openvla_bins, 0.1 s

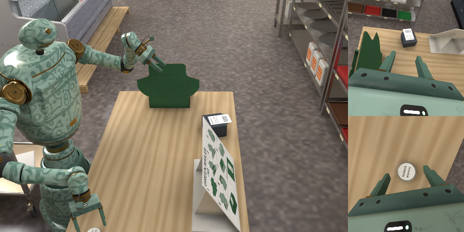R -322 436 1351, 22 95 21, -90 28 -33, 89. L -65 -250 1777, 75 62 22, -24 57 -78, 54. Base. Camera 1176, -4 -81 -58

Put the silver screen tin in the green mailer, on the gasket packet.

128 128 127 128 128 128 206 128 128 128 128 128 128 125 128 128 128
